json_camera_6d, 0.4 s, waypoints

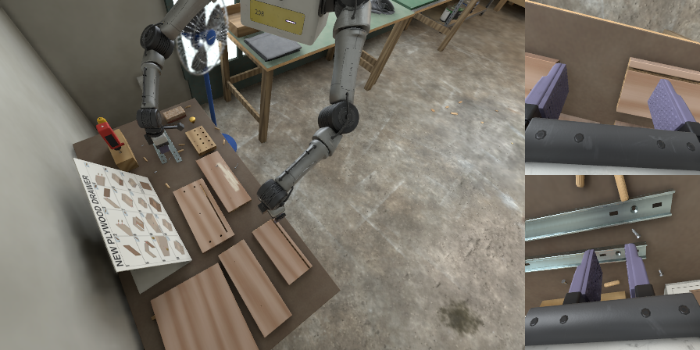R -442 -124 1074, -5 53 85, 54 72 -42, 30. L 31 121 906, 1 35 94, 57 77 -30, 94. Base. Camera 1700, 5 -53 -85
{"right": {"position": [-0.442, -0.124, 1.074], "rotation": [0.838, -0.440, 0.324, 0.544, 0.724, -0.424], "gripper": 0.030}, "left": {"position": [0.031, 0.121, 0.906], "rotation": [0.823, -0.533, 0.194, 0.568, 0.768, -0.296], "gripper": 0.094}, "base": [0.000, 0.000, 0.000]}

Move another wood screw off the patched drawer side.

{"right": {"position": [-0.300, -0.087, 1.048], "rotation": [0.910, -0.325, 0.256, 0.411, 0.779, -0.474], "gripper": 0.030}, "left": {"position": [0.032, 0.121, 0.906], "rotation": [0.823, -0.533, 0.195, 0.567, 0.768, -0.296], "gripper": 0.094}, "base": [0.000, 0.000, 0.000]}
